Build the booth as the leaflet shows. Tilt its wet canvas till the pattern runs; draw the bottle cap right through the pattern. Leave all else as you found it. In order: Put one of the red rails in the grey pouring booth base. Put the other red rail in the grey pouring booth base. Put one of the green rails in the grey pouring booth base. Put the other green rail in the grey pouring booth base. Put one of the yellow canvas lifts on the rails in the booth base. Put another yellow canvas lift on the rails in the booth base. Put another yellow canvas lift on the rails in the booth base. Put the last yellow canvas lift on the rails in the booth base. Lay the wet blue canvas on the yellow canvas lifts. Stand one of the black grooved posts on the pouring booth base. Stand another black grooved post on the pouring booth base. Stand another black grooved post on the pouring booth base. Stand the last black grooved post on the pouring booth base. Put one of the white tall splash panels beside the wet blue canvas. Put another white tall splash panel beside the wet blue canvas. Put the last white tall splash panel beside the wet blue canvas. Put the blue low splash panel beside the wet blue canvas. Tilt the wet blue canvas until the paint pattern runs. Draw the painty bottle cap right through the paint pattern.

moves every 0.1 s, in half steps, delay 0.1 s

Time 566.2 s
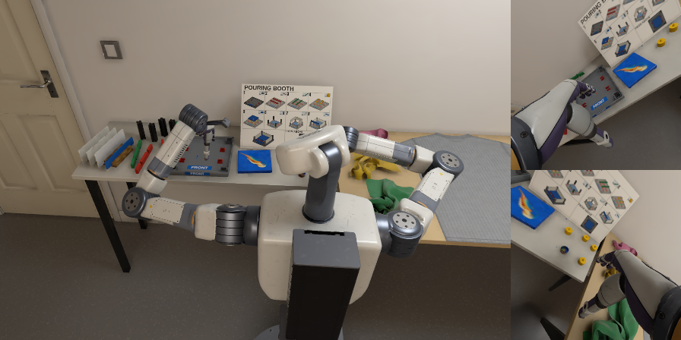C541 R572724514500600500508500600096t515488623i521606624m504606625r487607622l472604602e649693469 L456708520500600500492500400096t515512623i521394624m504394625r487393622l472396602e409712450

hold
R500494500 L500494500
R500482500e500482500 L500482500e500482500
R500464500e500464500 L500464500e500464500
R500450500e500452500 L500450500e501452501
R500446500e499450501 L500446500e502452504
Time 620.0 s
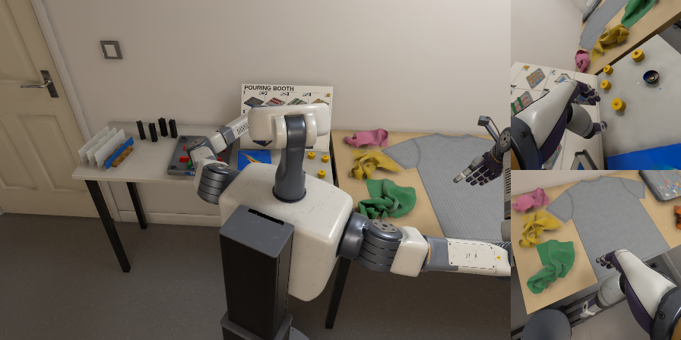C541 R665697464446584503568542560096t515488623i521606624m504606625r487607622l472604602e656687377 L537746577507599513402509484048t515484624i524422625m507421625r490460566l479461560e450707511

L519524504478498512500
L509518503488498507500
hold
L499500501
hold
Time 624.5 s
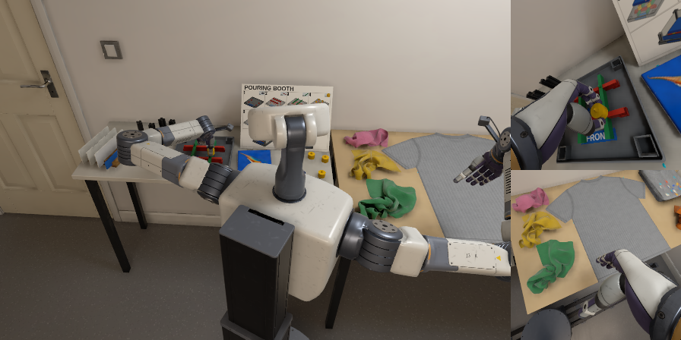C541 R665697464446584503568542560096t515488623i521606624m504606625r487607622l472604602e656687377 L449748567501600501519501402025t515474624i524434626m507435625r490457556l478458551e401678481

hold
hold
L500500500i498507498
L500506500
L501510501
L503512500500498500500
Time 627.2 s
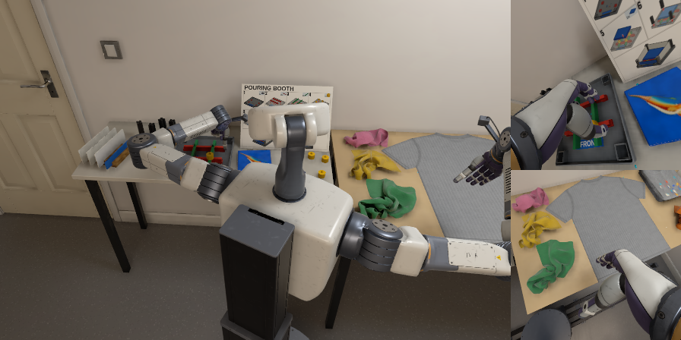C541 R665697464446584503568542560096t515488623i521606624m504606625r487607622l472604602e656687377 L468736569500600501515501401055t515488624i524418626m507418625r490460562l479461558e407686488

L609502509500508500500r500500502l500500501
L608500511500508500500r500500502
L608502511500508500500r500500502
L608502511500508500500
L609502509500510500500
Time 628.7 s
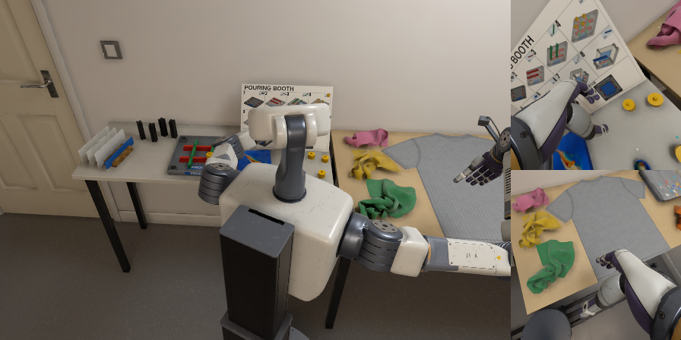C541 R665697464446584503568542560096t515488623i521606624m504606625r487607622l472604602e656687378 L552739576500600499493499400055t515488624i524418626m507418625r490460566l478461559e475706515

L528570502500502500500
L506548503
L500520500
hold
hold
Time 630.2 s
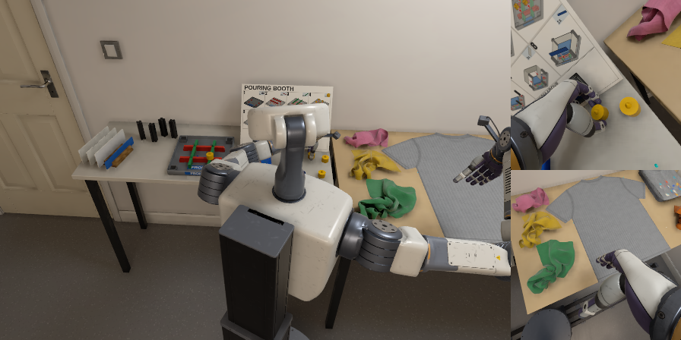C541 R665697464446584503568542560096t515488623i521606624m504606625r487607622l472604602e656687378 L564761578500600500492500400035t515479625i524430626m507429625r490460566l478461559e490711511

Lt500495500i500506500m500505500
Lt500499500i500502500m500505500
Lm500505500
Lt500496499i500504499m500501499
Lt501489498i499506499m499502499r500500499l501500499
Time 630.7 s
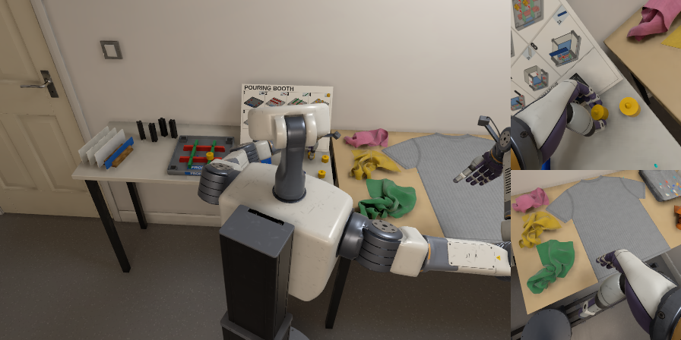C541 R665697464446584503568542560096t515488623i521606624m504606625r487607622l472604602e656687378 L564761578500600500492500400028t515478625i524435626m507436626r490460566l478461559e490711511

Lt501484497i499508498m499504498r500500497l501500497
Lt501484497i499508498m500505498
Li499509497m500506497r500500497
L489488500500498500500t502485496i498510497r500500497l501499497
L468466502500492500500
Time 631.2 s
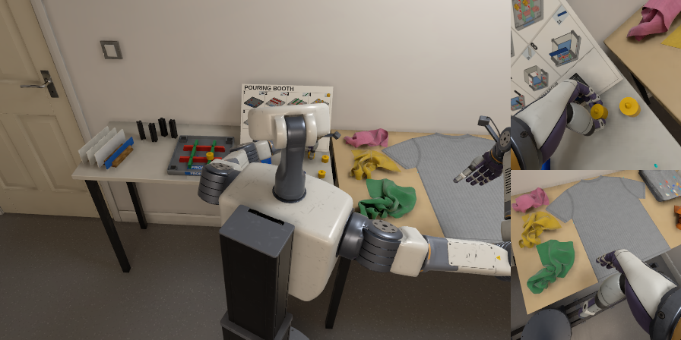C541 R665697464446584503568542560096t515488623i521606624m504606625r487607622l472604602e656687378 L564761578500600500492500400024t514475625i524436626m506436625r490460562l479461557e490711511

L438458505500488500500m500506498r500500497
L410468509500482500500r500499497l500500498
L393484509500478500500t502484496l500500498e415498506
L390490509500478500500r500499497
L387490509500478500500l500499499
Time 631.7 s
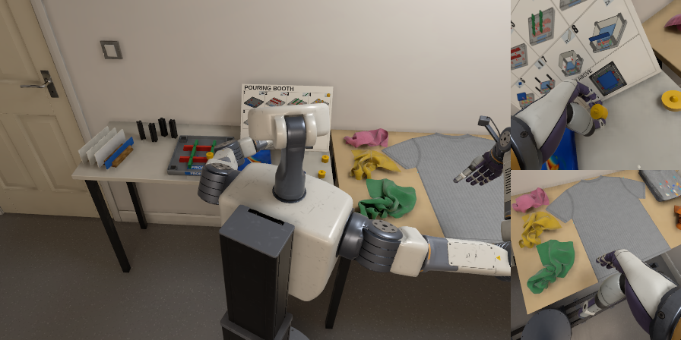C541 R665697464446584503568542560096t515488623i521606624m504606625r487607622l472604602e656687377 L544753580500600501506501400024t514475624i524436626m507436625r490459558l479460553e475711513

L387490509500478500500
L390490509500478500500r499499499l500499499
L389490511500478500500
L390490509499478501500e429484488
L388490508499476501500
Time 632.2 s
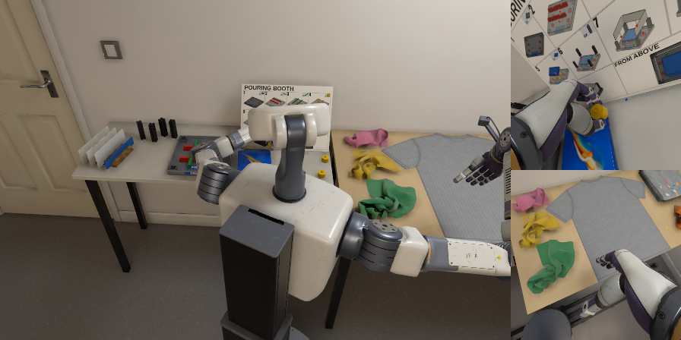C541 R665697464446584503568542560096t515488623i521606624m504606625r487607622l472604602e656687377 L514751583500600501526501403024t514475624i524436626m507436625r490458556l478459551e454710511

L387488509500476500500
L387490509500478500500
L389490511500478500500
L391490511499478501500
L390490509499478501500
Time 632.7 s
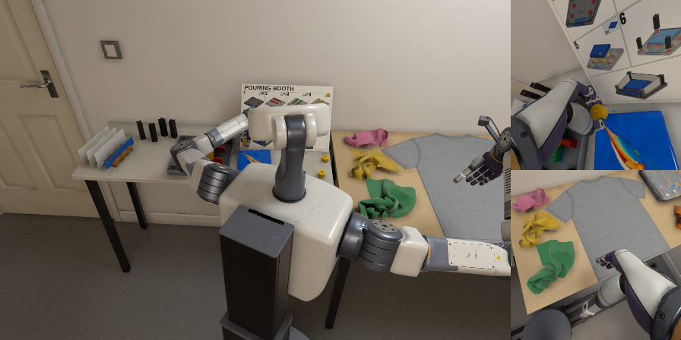C541 R665697464446584503568542560096t515488623i521606624m504606625r487607622l472604602e656687378 L485748586500600501545501411024t514475624i524436626m507436625r490458556l478459551e437706506

L387488509500478500500e448472479
L387488509500478500500
L387488509500476500500
L405500507500480500500
L431516507501486501500
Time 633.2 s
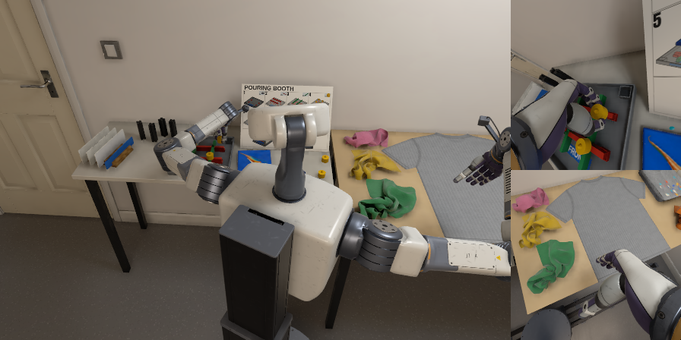C541 R665697464446584503568542560096t515488623i521606624m504606625r487607622l472604602e656687377 L456745589500600501562501422024t514475624i524436626m507436625r490458556l478459551e425700501

L461524504501492501500
hold
L497504500
hold
hold
L500502500
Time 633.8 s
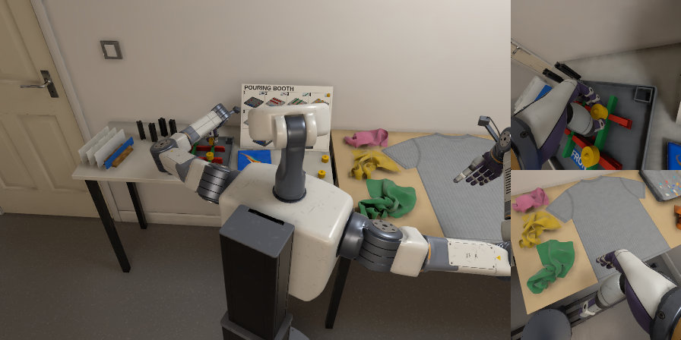C541 R665697464446584503568542560096t515488623i521606624m504606625r487607622l472604602e656687377 L449749589499600501566502425024t514475624i524436626m507436625r490458556l478459551e422700499

L501506499501500496500
L501510499
L501510499503500497500
L500510500
L500510500
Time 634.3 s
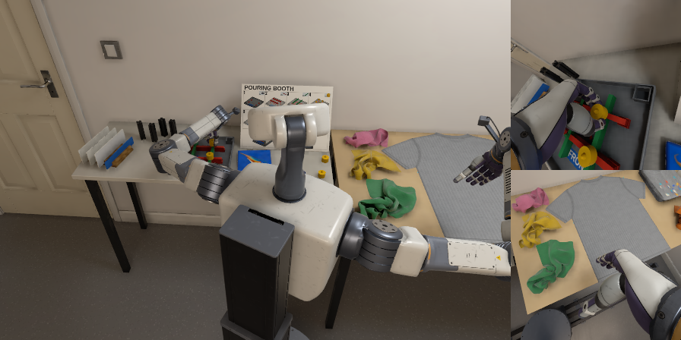C541 R665697464446584503568542560096t515488623i521606624m504606625r487607622l472604602e656687377 L449750589501600502566501425024t514475624i524436626m507436625r490458556l478459551e421700498

L500512500
L500512500
L500510500
L500510500
L500508500
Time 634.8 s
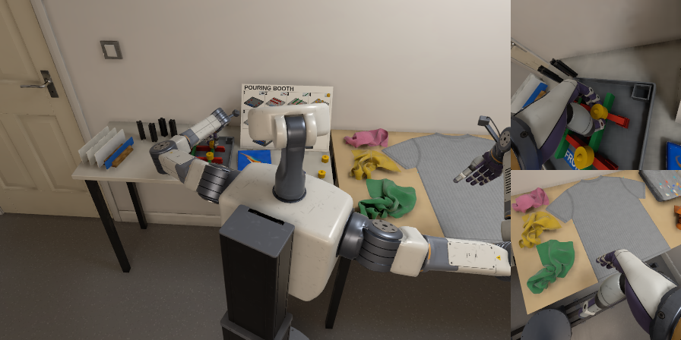C541 R665697464446584503568542560096t515488623i521606624m504606625r487607622l472604602e656687377 L449753589501600503566501425024t514475624i524436626m507436625r490458556l478459551e421701498

L500506500
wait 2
L500504500t502492499i499505499m500503500
Lt501500500i500500501m500501500
L500502500t500502500i500498500m500498500
L500496500t500504500i500496500m500496500
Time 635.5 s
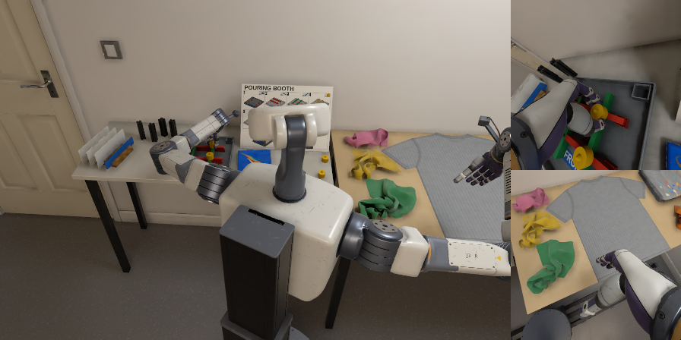C541 R665697464446584503568542560096t515488623i521606624m504606625r487607622l472604602e656687377 L449754589501600503566501425026t515476625i524435627m507436625r490458556l478459551e421701498

L504466498499502499500t500510500i500487499m500488500r500501502l500501502
L514436497500504500500t500514500i500483499m500484500
L542432484500508500500t500508500i500487499r500501506l500501505
L570450472500514500500i500495500r500501504l501501503e503486508
L589474466500518500500
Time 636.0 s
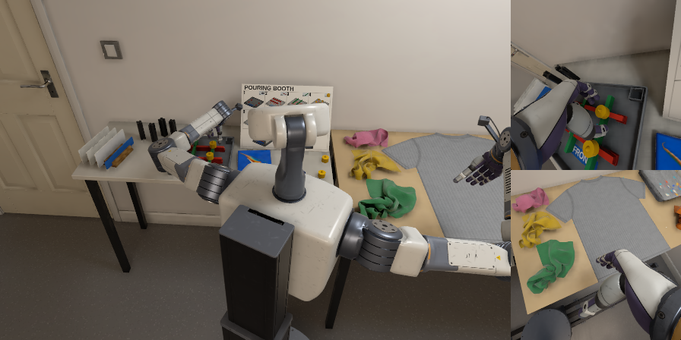C541 R665697464446584503568542560096t515488623i521606624m504606625r487607622l472604602e656687377 L455743587502600502563501422055t515489625i524418625m507420625r490459561l478460555e421699498

L596492464499518501500r500500502l501500502
L601500463497520500500r500500502
L602500464497520500500r500500502l500500502
L602500461500520500500r500500502l500500502
L601500463500520500500r500500502
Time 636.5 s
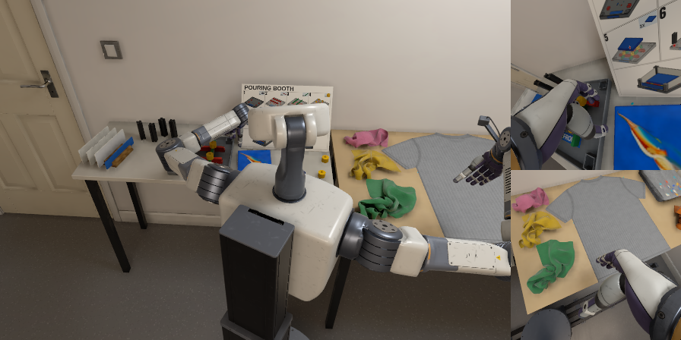C541 R665697464446584503568542560096t515488623i521606624m504606625r487607622l472604602e656687378 L480740577501600501549501413055t514488625i524419626m507419625r490460564l478461558e426701501

L601500463500520500500r500500502e542516520
L599500461497520500500e546514521
L602502461497520500500e552516521
L599500464500520500500
L598500463500520500500
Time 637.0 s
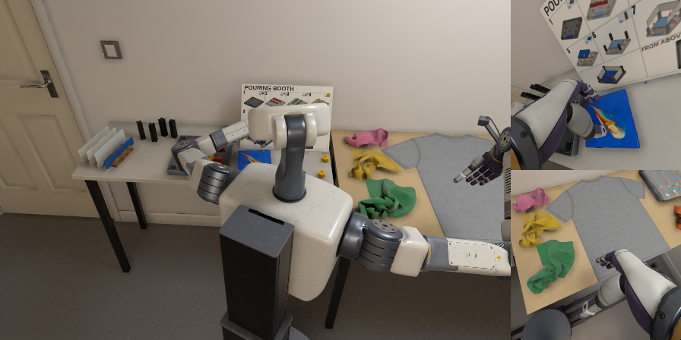C541 R665697464446584503568542560096t515488623i521606624m504606625r487607622l472604602e656687378 L504740568501600501534500406055t514488625i524419626m507419625r490460566l478461559e438706506

L599500461500520500500
L602500461499520501500
L602500461499520501500e571508517
L601500463500520500500e568504515
L598500463499520499500
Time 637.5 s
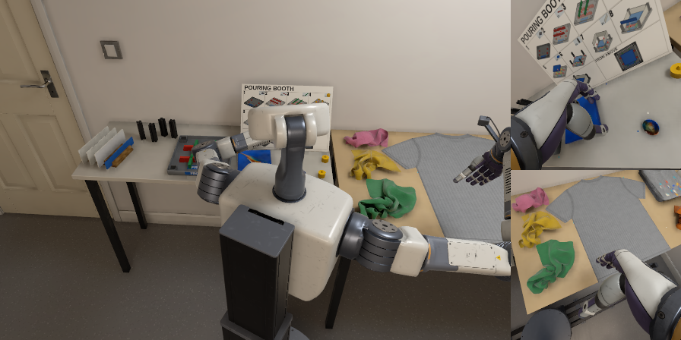C541 R665697464446584503568542560096t515488623i521606624m504606625r487607622l472604602e656687377 L533740557500600500514500401055t514488625i524419626m507419625r490460566l478461559e455710511

L599500461499520499500
L599502461500520500500
L598508463500520500500
L592518466500518500500e568504498
L567542475500512500500
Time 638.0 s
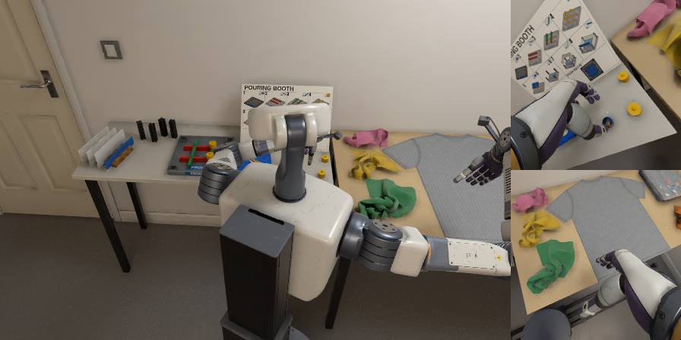C541 R665697464446584503568542560096t515488623i521606624m504606625r487607622l472604602e656687377 L558741546500600500496500400055t514488625i524419626m507419625r490460566l478461559e474712512

L535558486500508500500
L514546494
hold
L499500501
hold
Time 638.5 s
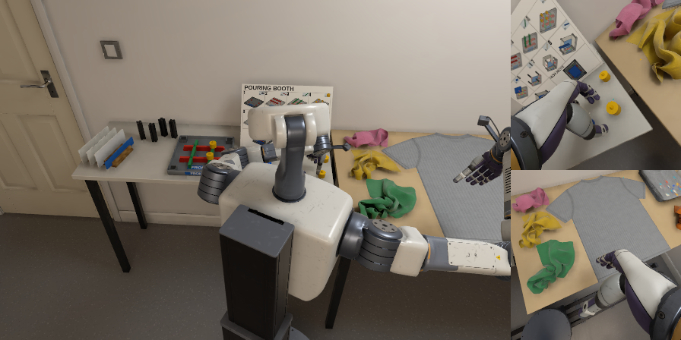C541 R665697464446584503568542560096t515488623i521606624m504606625r487607622l472604602e656687377 L566750543500600499491499400055t515488625i524419626m507419625r490460566l478461559e481715510

hold
L520518508500498500500t500495500i500505500m500505500
L536538514
L533552512i500506499m500505500
L516552507t500496499i500506499m500505500
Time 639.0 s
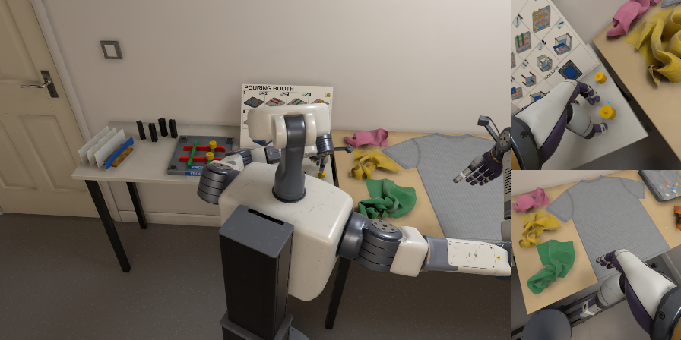C541 R665697464446584503568542560096t515488623i521606624m504606625r487607622l472604602e656687377 L570755545500600499492499400046t515484625i524423626m507423625r490460566l478461559e485716509

L503534500t500496500i500506500m500505500
Lt500496500m500505500
Lt500496500i500504500m500505500
Lt500496500i500505500m500505500
Lt500496500i500505500m500505500
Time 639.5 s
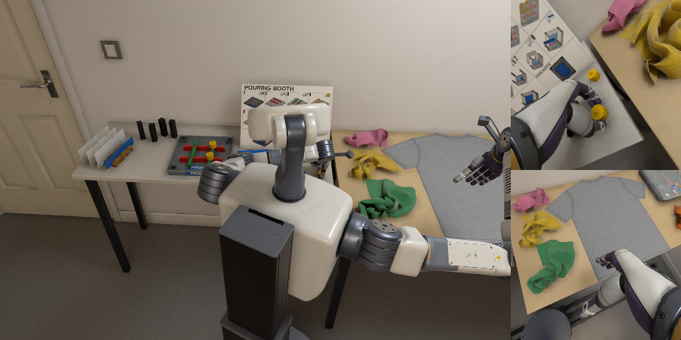C541 R665697464446584503568542560096t515488623i521606624m504606625r487607622l472604602e656687377 L571761545500600500492500400033t515479624i524431625m507430625r490460566l478461559e486719507

Lt500496500i500505500m500505500
Lt500499500i500503500m500505500
Lt500501500i500500499m500505500
Lt501496499i499502499m500501499
Lt501489498i499505499m500502499r500500498l501500499
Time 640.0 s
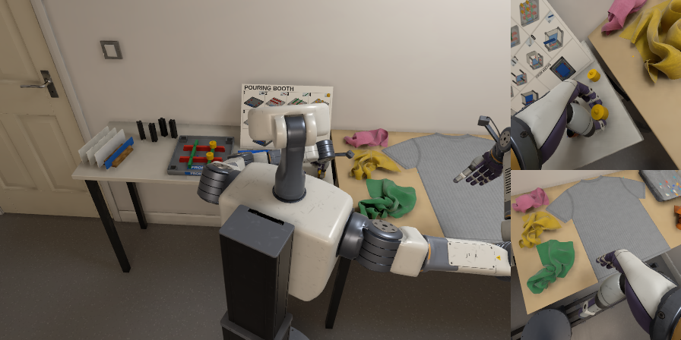C541 R665697464446584503568542560096t515488623i521606624m504606625r487607622l472604602e656687377 L571761545500600500492500400028t515478625i524435626m507436626r490460566l478461559e486719507

Lt501486497i499506499r500500497l501500497
Lt501488498m499503499
Li499507498m499504498r500500497
L500480500m500505498r500500497l501500498
L499444501l501499498e500474514
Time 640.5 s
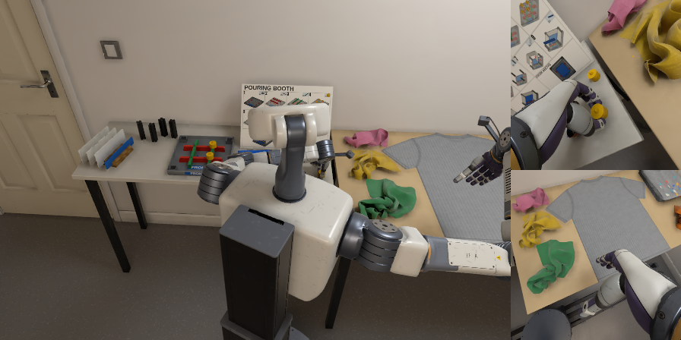C541 R665697464446584503568542560096t515488623i521606624m504606625r487607622l472604602e656687377 L571761545500600499492499400025t515475624i524435625m506436625r490460562l479461556e486719507

L486418503500498500500t501488497r500500497l500500498e491464522
L463410504500494500500i499507498l500500498e477466522
L437428509500490500500r500499497l500500498e454476517
L410452514500486500500t501487497i499508498l500499498e432486511
L394482516500482500500t501485497m499505498r500499498e419496504
